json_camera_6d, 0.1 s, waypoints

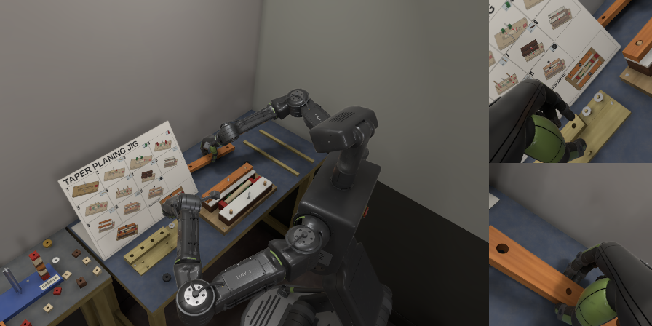R -154 -27 1712, -7 72 69, -68 -54 50, 30, tips 15 24 124, 23 68 125, 6 68 125, -10 40 62, -21 40 56. L -219 194 1329, -7 72 69, 51 62 -59, 17, tips 15 -25 124, 15 -68 125, 6 -44 75, -10 -40 66, -22 -39 60. Base. Camera 1204, 7 -73 -68
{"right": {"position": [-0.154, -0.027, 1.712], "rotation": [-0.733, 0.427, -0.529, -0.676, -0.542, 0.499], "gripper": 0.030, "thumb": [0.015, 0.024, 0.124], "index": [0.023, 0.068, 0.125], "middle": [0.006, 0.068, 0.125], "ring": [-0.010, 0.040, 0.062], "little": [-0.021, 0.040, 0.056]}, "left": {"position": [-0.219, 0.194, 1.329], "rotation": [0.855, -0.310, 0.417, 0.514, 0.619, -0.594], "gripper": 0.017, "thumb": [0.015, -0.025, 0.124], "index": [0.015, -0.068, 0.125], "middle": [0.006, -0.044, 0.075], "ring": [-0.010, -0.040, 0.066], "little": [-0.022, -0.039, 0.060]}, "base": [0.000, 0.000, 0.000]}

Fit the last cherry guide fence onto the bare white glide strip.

{"right": {"position": [-0.148, -0.093, 1.650], "rotation": [-0.733, 0.427, -0.530, -0.677, -0.542, 0.499], "gripper": 0.015, "thumb": [0.018, 0.054, 0.114], "index": [0.022, 0.052, 0.120], "middle": [0.006, 0.053, 0.119], "ring": [-0.010, 0.040, 0.059], "little": [-0.021, 0.040, 0.055]}, "left": {"position": [-0.218, 0.194, 1.328], "rotation": [0.852, -0.311, 0.420, 0.518, 0.617, -0.593], "gripper": 0.017, "thumb": [0.015, -0.024, 0.124], "index": [0.015, -0.069, 0.125], "middle": [0.006, -0.044, 0.076], "ring": [-0.010, -0.040, 0.065], "little": [-0.021, -0.039, 0.060]}, "base": [0.000, 0.000, 0.000]}
